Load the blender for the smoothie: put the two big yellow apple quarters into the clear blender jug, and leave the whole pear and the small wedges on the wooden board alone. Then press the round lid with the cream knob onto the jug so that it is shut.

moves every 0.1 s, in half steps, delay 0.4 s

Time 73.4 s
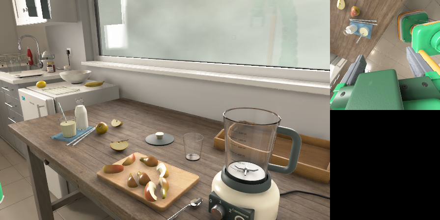C517 R388483479501600501503501400094e362419417

hold
R504510507500502500500
R513526522500504500500
R523546537500506500500
R531564552500510500500
R537574560500514500500
R538578564500516500500
R540578567500516500500
R540580565500518500500
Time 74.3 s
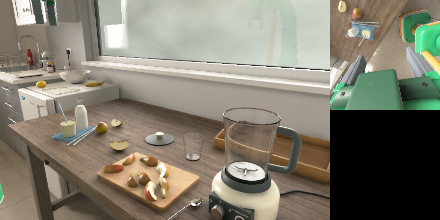C517 R392491486500600501499501400094e364422421

R540580565502520499500
R538578564502520499500
R540580565502520499500
R540580565502520499500
R540580567502520499500
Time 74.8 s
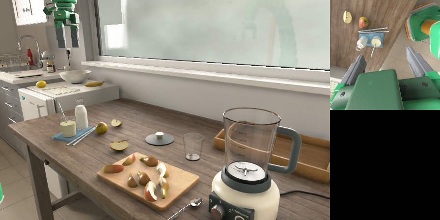C517 R403512503500600499483499401094e374434441

R542578567502520499500
R540580565502520499500
R540580567502522499500
R540582567502520499500
R539584563502520499500
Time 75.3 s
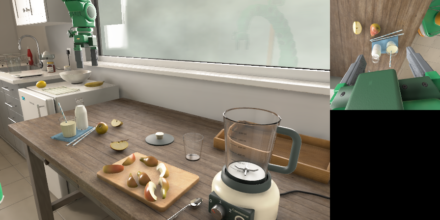C517 R414534521500600499464499407094e384450460

R537584562502520499500
R534590557502518499500
R533590555503516497500
R530596548502516499500e520590547
R528596543504516499500
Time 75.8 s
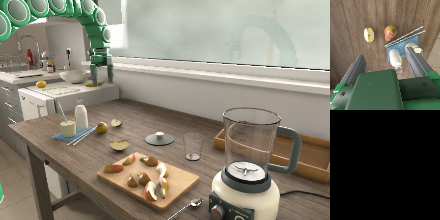C517 R425557539499600499447498415094e396472478

R520598534502514499500
R514586525502510499500
R508562515
R505540505
R502516501
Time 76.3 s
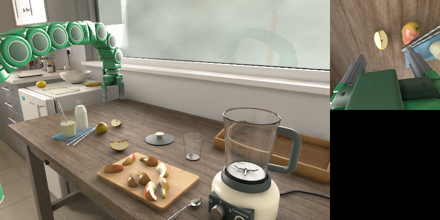C517 R433582552499600499434499425094e403497492

R500502500
hold
hold
R499506502500510500500
R498516501500524500500
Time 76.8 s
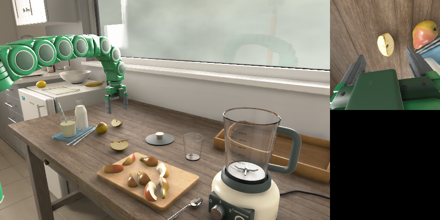C517 R434595555499600500432500427094e406509496

R498520499501534498500
R498518499501536498500
R498518499500536500500
R496518499498536499500
R498518499498536499500
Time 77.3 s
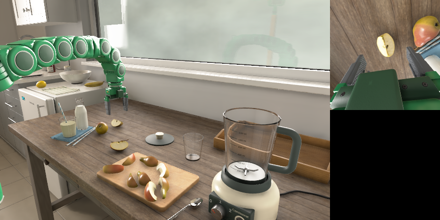C517 R434597555500600500424500435094e405510496

R500516500500536500500
R498518499500536500500
R496520501501536498500
R498528499501530498500
R498538499500516500500
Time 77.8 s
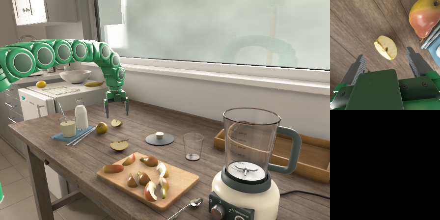C517 R434602555500600500406500466094e404513498

R500542500500506500500
R500538500
R498526499
hold
R501502498
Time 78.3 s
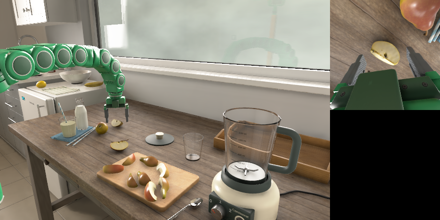C517 R433611555500600500400500490094e403518499

R501502498500500500460
R500500500500500500460
R498500499500500500460
R500500500500500500463
hold
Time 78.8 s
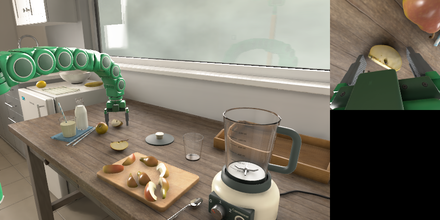C517 R433615555500600500400500491094e403521500

hold
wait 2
R499478498
R501454498
R502428499500496500500
R505408495500492500500
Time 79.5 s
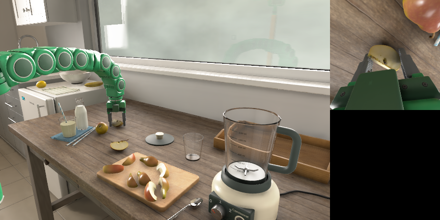C517 R433615555500600500400500491062e403522500

R516402480500490500500
R528412460499486502500
R541426441499482502500
R551438429498482501500
R554456424498482501500
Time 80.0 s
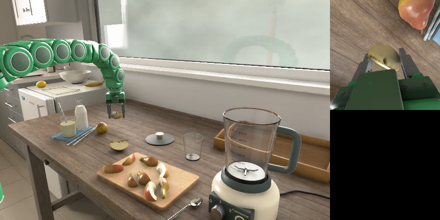C517 R433600554501600501401501487062e403511497

R558464418500480500500
R560468417500478500500
R558468416498478499500
R560466417498476499500
R559470415499476502500
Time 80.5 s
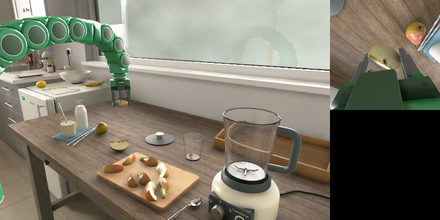C517 R444582538500600500404500472062e410492483

R558470416499476502500
R560468417500476500500
R561470415498474499500
R558472416498474499500
R558472416500474500500
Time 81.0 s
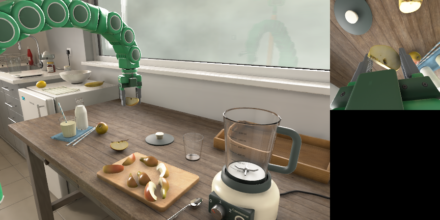C517 R460575514500600501412500452062e421480465

R558470418500474500500
R558470416498474499500
R558472416498474501500
R558474416499474502500
R558474418500474500500
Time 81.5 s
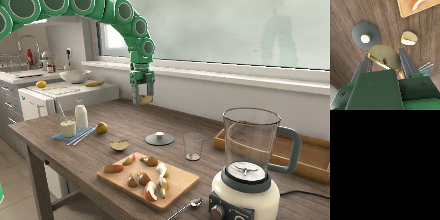C517 R476567491500600501426501432062e430473447

R558472418501474498500
R558472418500474500500
R558472416498474499500
R558472416498476499500e527506456
R558472418500476500500e528510458
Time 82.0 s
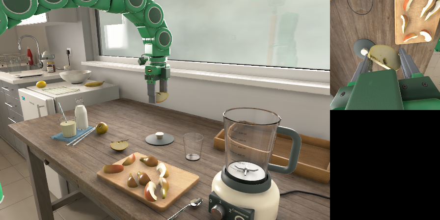C517 R492559467499600500446500416062e439469431

R558474418500476500500
R558476416499476498500
R558474418499478498500
R558476418500480500500
R560480417500480500500
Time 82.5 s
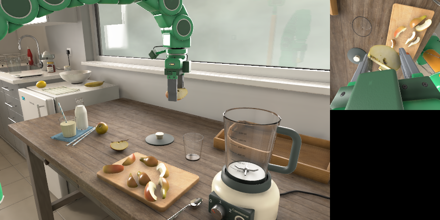C517 R508551444499600501468500405062e448469417

R560486417498480499500
R562486418499480496500
R560492417499482496500
R561492415500484494500
R562498418501484490500
